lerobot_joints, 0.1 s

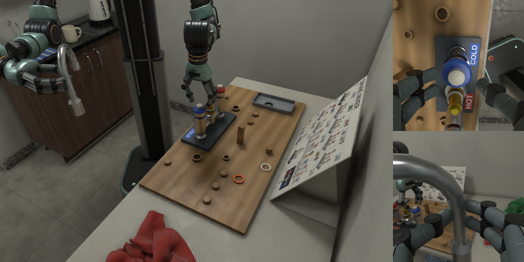R joints 30 3 74 81 -85 14, 605 -32 368, 14 97 -17, 99 -15 0, 13, tips 0 -15 144, 12 15 145, -12 14 145. L joints 5 17 109 18 -113 67, 430 308 189, 0 0 -100, -48 -88 0, 45, tips 0 31 145, 12 -31 146, -12 -31 147. Torso joints 930. Base. Camera 1230 348 717, -77 -5 -64, -4 100 -3
{"right_j1.pos": 29.6, "right_j2.pos": 3.0, "right_j3.pos": 73.8, "right_j4.pos": 81.2, "right_j5.pos": -85.1, "right_j6.pos": 14.3, "right_grip.pos": 10, "right_thumb_x.pos": 0.0, "right_thumb_y.pos": -15.1, "right_thumb_z.pos": 143.6, "right_index_x.pos": 11.5, "right_index_y.pos": 14.6, "right_index_z.pos": 145.4, "right_middle_x.pos": -11.5, "right_middle_y.pos": 14.4, "right_middle_z.pos": 145.4, "left_j1.pos": 4.7, "left_j2.pos": 16.8, "left_j3.pos": 109.4, "left_j4.pos": 18.2, "left_j5.pos": -112.8, "left_j6.pos": 67.2, "left_grip.pos": 36, "left_thumb_x.pos": 0.0, "left_thumb_y.pos": 30.6, "left_thumb_z.pos": 144.6, "left_index_x.pos": 11.5, "left_index_y.pos": -31.4, "left_index_z.pos": 146.4, "left_middle_x.pos": -11.5, "left_middle_y.pos": -31.1, "left_middle_z.pos": 146.5, "t1.pos": 930.0, "forward.pos": 0.0, "left.pos": 0.0, "turn_left.pos": 0.0}

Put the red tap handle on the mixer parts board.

{"right_j1.pos": 29.5, "right_j2.pos": 2.9, "right_j3.pos": 74.2, "right_j4.pos": 81.1, "right_j5.pos": -85.1, "right_j6.pos": 14.6, "right_grip.pos": 0, "right_thumb_x.pos": 0.0, "right_thumb_y.pos": 16.3, "right_thumb_z.pos": 125.4, "right_index_x.pos": 11.5, "right_index_y.pos": -14.4, "right_index_z.pos": 129.9, "right_middle_x.pos": -11.5, "right_middle_y.pos": -15.4, "right_middle_z.pos": 129.4, "left_j1.pos": -1.7, "left_j2.pos": 26.3, "left_j3.pos": 117.0, "left_j4.pos": 28.5, "left_j5.pos": -111.3, "left_j6.pos": 73.7, "left_grip.pos": 41, "left_thumb_x.pos": 0.0, "left_thumb_y.pos": 33.8, "left_thumb_z.pos": 145.0, "left_index_x.pos": 11.5, "left_index_y.pos": -34.1, "left_index_z.pos": 146.4, "left_middle_x.pos": -11.5, "left_middle_y.pos": -33.9, "left_middle_z.pos": 146.5, "t1.pos": 930.0, "forward.pos": 0.0, "left.pos": -0.1, "turn_left.pos": 0.0}
